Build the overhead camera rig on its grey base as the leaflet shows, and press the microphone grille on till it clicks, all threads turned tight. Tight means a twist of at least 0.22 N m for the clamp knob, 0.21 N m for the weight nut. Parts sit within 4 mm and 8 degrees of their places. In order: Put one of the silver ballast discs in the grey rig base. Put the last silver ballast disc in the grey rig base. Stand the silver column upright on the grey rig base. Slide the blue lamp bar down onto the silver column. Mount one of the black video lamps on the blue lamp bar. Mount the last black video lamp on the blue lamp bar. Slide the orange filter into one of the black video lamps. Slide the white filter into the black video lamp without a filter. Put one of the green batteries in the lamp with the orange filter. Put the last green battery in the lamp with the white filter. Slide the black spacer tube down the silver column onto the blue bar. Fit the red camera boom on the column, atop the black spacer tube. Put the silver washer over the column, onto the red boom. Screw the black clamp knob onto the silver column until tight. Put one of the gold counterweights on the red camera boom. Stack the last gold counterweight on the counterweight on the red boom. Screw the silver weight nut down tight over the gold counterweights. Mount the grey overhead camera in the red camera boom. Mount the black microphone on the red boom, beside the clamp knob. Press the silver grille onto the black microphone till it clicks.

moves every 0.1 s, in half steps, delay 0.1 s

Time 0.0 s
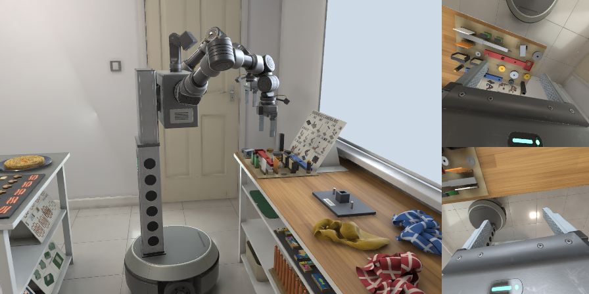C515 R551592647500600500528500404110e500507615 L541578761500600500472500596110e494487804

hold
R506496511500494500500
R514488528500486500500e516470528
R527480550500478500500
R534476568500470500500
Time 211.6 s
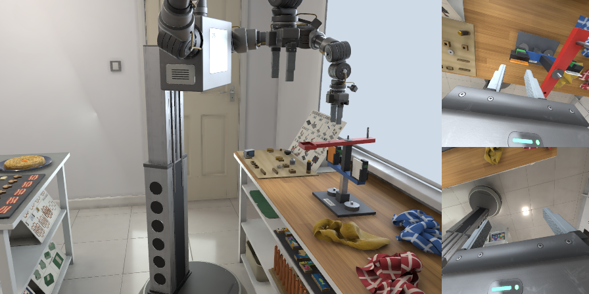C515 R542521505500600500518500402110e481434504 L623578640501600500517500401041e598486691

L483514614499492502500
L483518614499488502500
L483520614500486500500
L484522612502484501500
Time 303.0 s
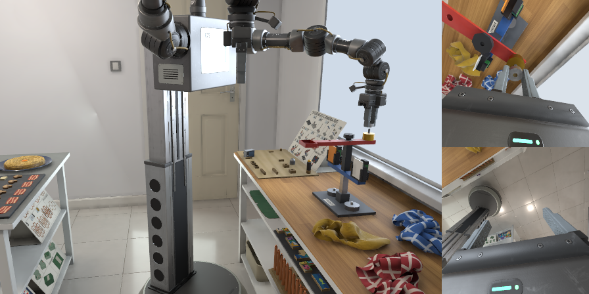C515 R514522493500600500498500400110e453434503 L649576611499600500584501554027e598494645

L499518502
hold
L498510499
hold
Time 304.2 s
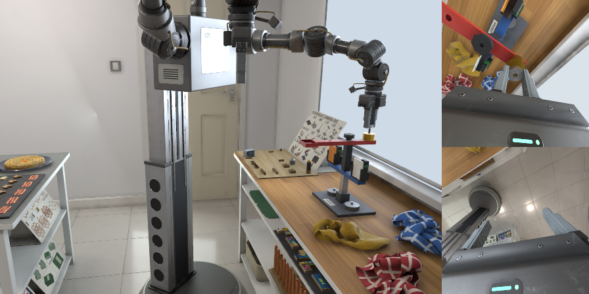C515 R514522493500600500498500400110e453434503 L649577611499600499584501554027e599494646

hold
hold
hold
L502500501
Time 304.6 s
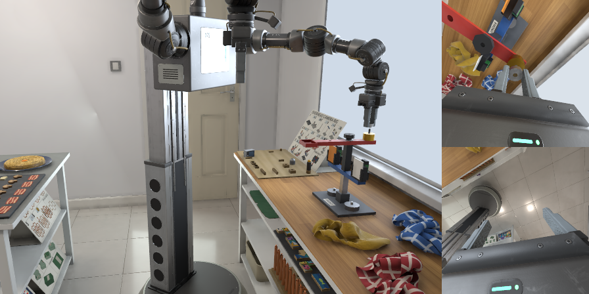C515 R514522493500600500498500400110e453434503 L649576611499600499584501554027e599493646

L504500500498500499500
L503502499
L502506501
L500514500
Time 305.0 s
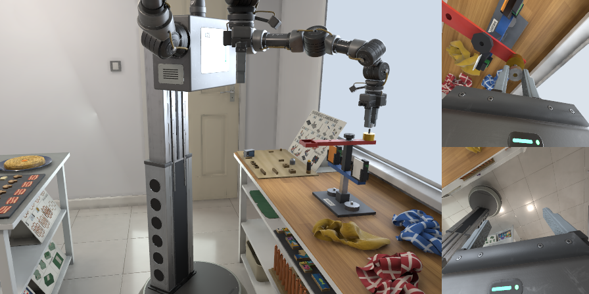C515 R513521493500600500498500400110e453434503 L649576611500600499584501554027e599494646

L500518500
L498514499
hold
hold
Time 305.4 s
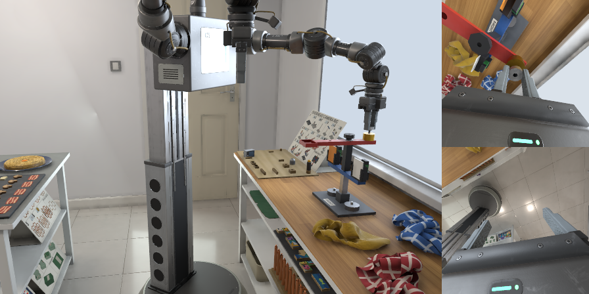C515 R514522493500600500498500400110e453434503 L649579611500600499584501554027e599496645

hold
L499508502e502504501
L500516500e501508498
L500516500e498508499
Le500502500
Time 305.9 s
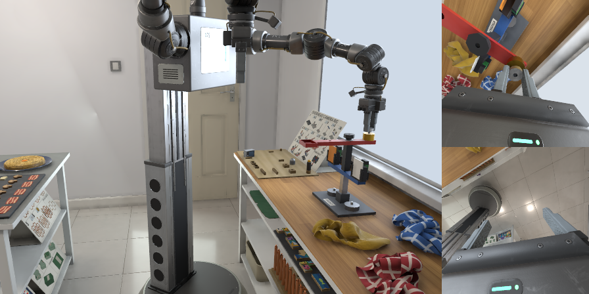C515 R514521493500600500498500400110e453434503 L649581611500600499584501554027e598497645

hold
hold
hold
L500504500500546500500
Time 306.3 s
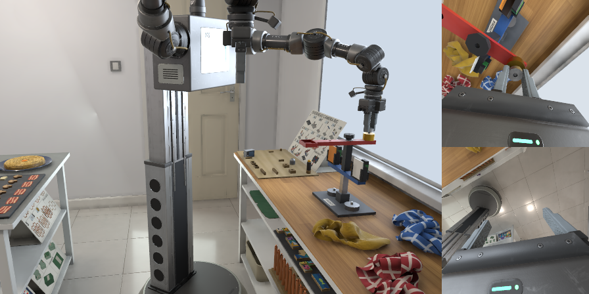C515 R513522493500600500498500400110e453434503 L649581611500600499584501554027e599497645

L500504500500592500500
L500504500498618499500
L499504502499620497500e506490511
L499504502499620497500e502500505
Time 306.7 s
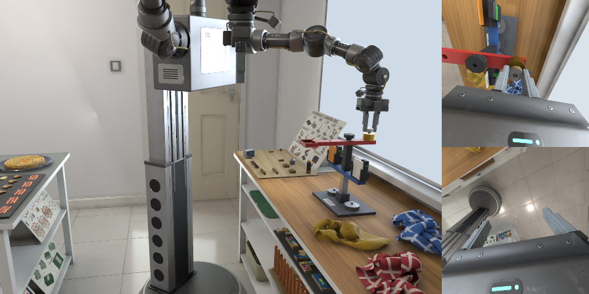C515 R513521493500600500498500400110e453434503 L649581611499600498599501487027e600493647

L500504500499620497500e502504501
L501504498499620497500e502500501
L501504498499618497500e499498502
L501504498499620497500e501502498
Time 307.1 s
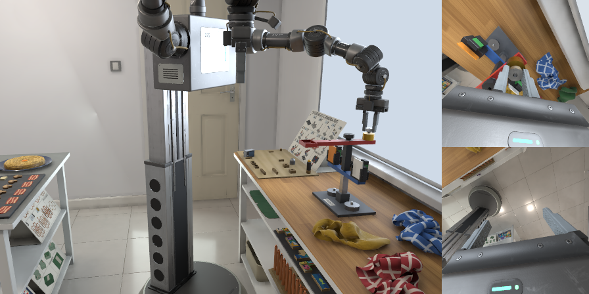C515 R513522493500600500498500400110e453434503 L649581611499600499558500418027e599493647

L501504498499620497500e498502499
L500504500499620497500e501500503
L500504500499620497500e503500503
L500504500499620497500e500500504
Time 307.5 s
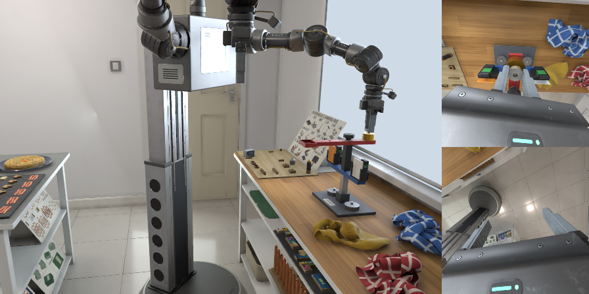C515 R513522493500600500498500400110e453434503 L649581611499600499479499402027e599493647

L500502500499618497500e501502503
L500502500499620497500e501502503
L500502500499620497500e503500503
L500502500499620497500e501500503
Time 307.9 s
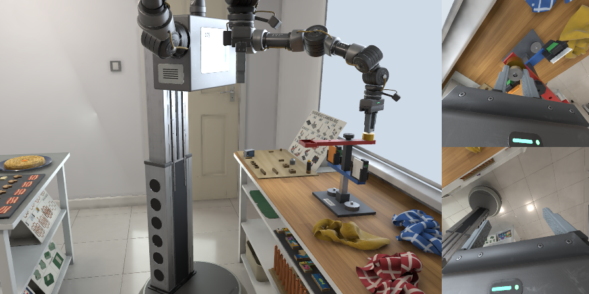C515 R514522493500600500498500400110e453434503 L649581611499600499414499449027e600493647

L500502500499620497500e499504502
L502502501499618497500
L503502499499618497500e500498500
L503502499499618497500
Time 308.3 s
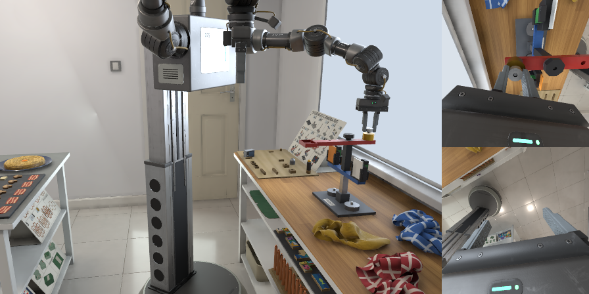C515 R513522493500600500498500400110e453434503 L649581611499600499404499529027e600493647

L501502498499610497500
L500502500499572497500
hold
hold
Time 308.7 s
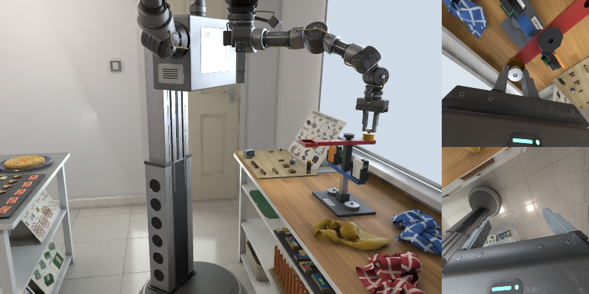C515 R513522493500600500498500400110e453434503 L649581611499600499432500573027e600490648

hold
L502502501500500500511
hold
hold
hold
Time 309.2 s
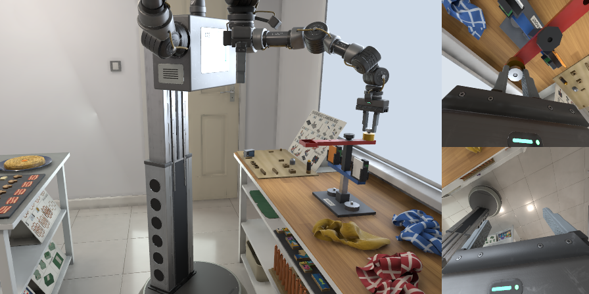C515 R513522493500600500498500400110e453434503 L649581611499600499433500574035e600490648

hold
hold
L500498500500476500500
L500498500500434500500
L500500500500400500500
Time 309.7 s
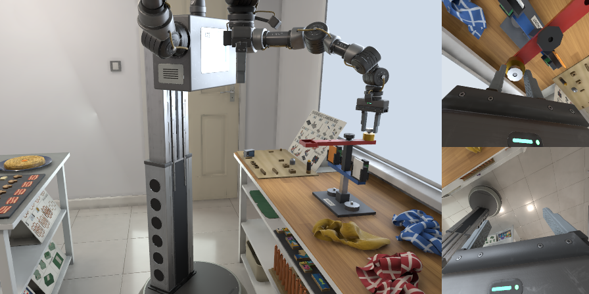C515 R514521493500600500498500400110e453434503 L649581611499600499425500566038e600491648

L500500500501388503500
L500500500501388503500
L498500499501388503500
L500500500502388501500
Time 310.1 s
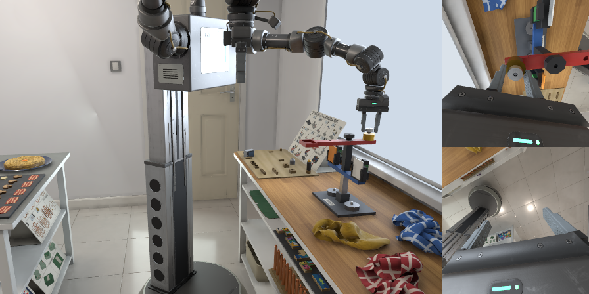C515 R514521493500600500498500400110e453434503 L649581611499600499400499495038e598497645

L499500502502386501500e494514489
L498500499502388501500e500502496
L499500502502388501500e503496503
L500500500500388500500e503500503
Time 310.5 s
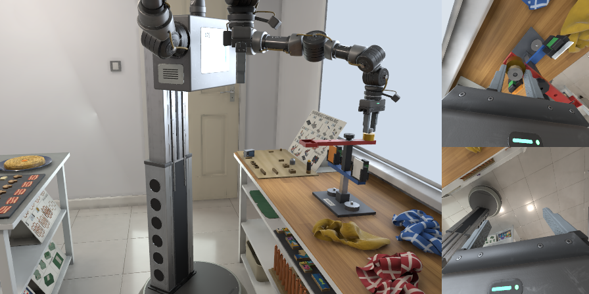C515 R514522493500600500498500400110e453434503 L649581611499600499433499426038e598498644

L499500502499386502500e503502503
L500500500499386502500e500502500
L500500500501388503500e497500497
L500500500502388501500e496502498
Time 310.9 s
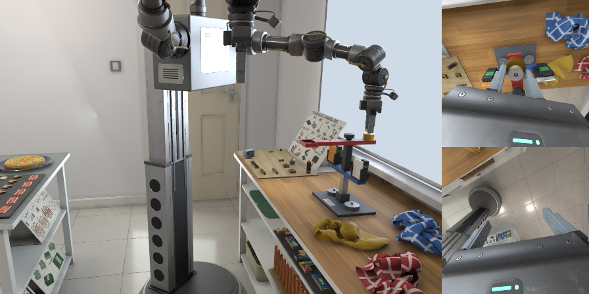C515 R514521493500600500498500400110e454434503 L649582611499600498505498400038e598499644

L500498500502388501500e500498500
L500500500501388503500e500494504
L500500500501388503500e500496500
L499500502501388503500e501500498
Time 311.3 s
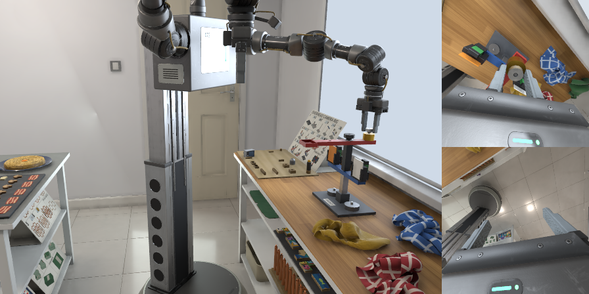C515 R514522493500600500498500400110e453434503 L649582611499600499574500433038e598498644

L500500500500388500500e501506498
L500500500500388500500e497506501
L497500501501386503500e500500500
L499498502501386503500e502496501
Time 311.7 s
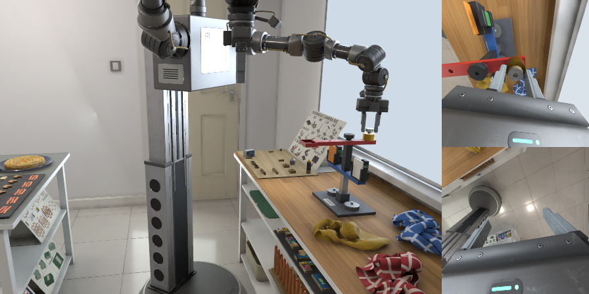C515 R514521493500600500498500400110e453434503 L649582611500600498600500505038e598499644

L500498500501388503500e499498497
L500500500502386501500e501498498
L500500500502388501500e499500497
L500500500499388502500e500504500
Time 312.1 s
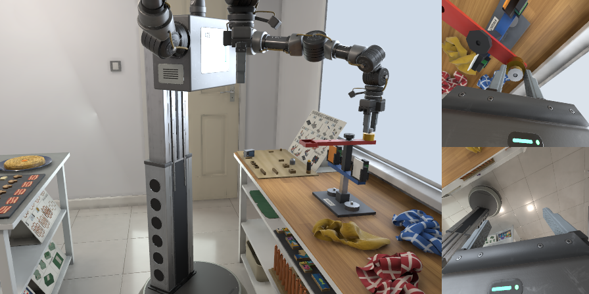C515 R514522493500600500498500400110e453434503 L649581611499600499567501574038e597498644

L500500500499388502500e498504499
L500500500500412500500
L499500502500452500500e501504498
Le502502501
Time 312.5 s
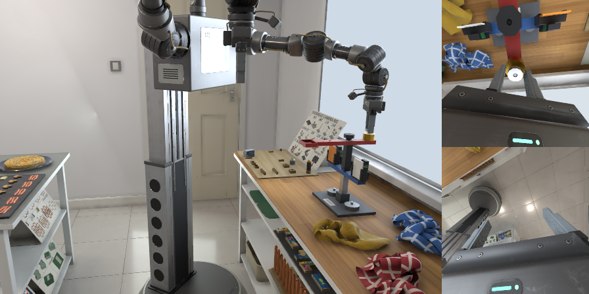C515 R514522493500600500498500400110e453434503 L649581611500600499510501599038e597499643

Le502500501
L500500500500500500484e499500502
Le503500499
hold
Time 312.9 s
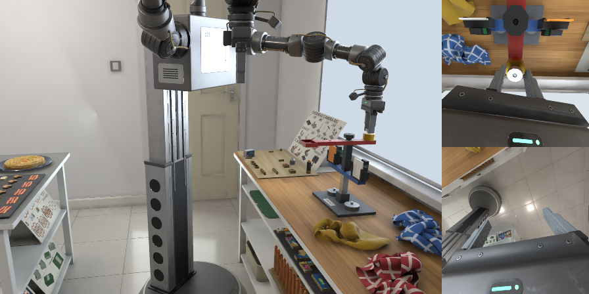C515 R514522493500600500498500400110e454434503 L649582611500600498503502600038e597499643

hold
hold
hold
L500498500500526500500
L500498500500570500500
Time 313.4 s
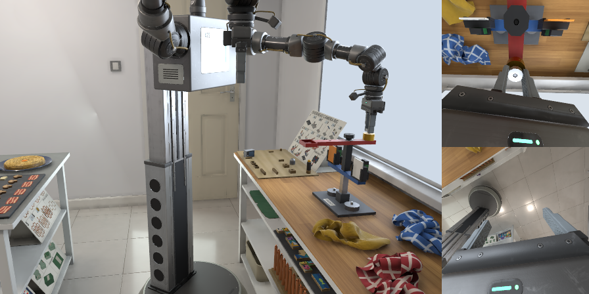C515 R514522493500600500498500400110e453434503 L649582611499600498503502600027e597499643

L500498500501604498500
L500498500499616497500
L499498502499616497500
L501498503499618497500e506484511
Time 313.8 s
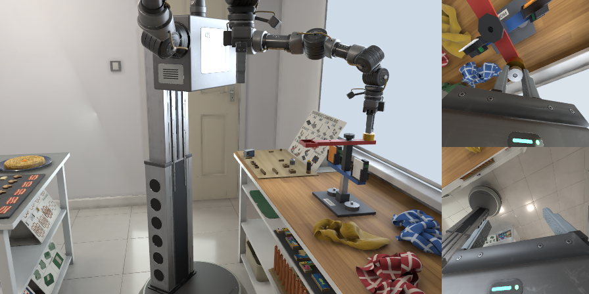C515 R514522493500600500498500400110e453434503 L649582611499600499560501580027e599496646

L500498500499618497500
L500498500501616498500e499502493
L500498500501618498500e497504492
L500498500499618497500e501506498
